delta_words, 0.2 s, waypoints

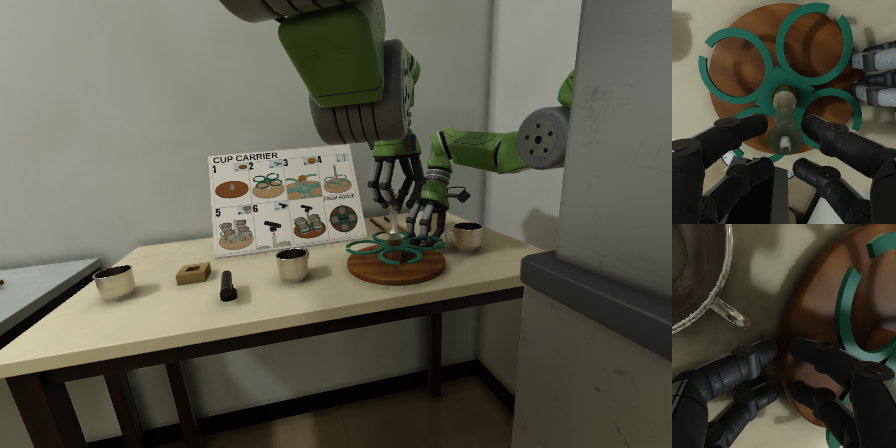R 193 258 738, -33 89 -31, -64 -46 -62, 7, tips 18 -12 146, 18 12 147, -18 12 147, -18 -11 147. L 120 134 643, 0 100 0, 88 0 47, 23, tips 19 19 146, 18 -20 146, -18 -15 146, -18 15 146. Base. Camera 1080, -2 26 97, 100 8 0

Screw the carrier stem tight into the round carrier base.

R right 1 down 4 near 1 tipaway 0 close 7t500500500i500495498m500500500r500500499 L right 7 down 1 away 6 ccw 29 close 3t500499501i500502501m500497501r500503501 B500500500
